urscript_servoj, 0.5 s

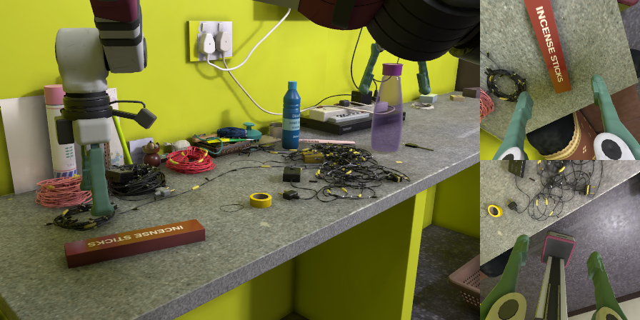R joints 89 -11 32 -164 113 -145, 501 100 234, 0 0 -100, 0 -100 0, 100. L joints -37 106 92 108 -55 -73, 256 608 104, 0 0 -100, -89 -46 0, 100. Torso joints 699. Camera -392 372 355, 96 3 -29, 3 -100 0
servoj([1.5575, -0.1851, 0.5638, -2.8614, 1.9657, -2.5291]) # right
rq_move(0) # right
servoj([-0.6383, 1.8441, 1.6105, 1.8851, -0.9551, -1.2669]) # left
rq_move(0) # left
set_torso([0.699])

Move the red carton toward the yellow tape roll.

servoj([1.5575, -0.1843, 0.5625, -2.8609, 1.9647, -2.5298]) # right
servoj([-0.4003, 1.5357, 1.5857, 1.5541, -1.1924, -1.2055]) # left
rq_move(82) # left
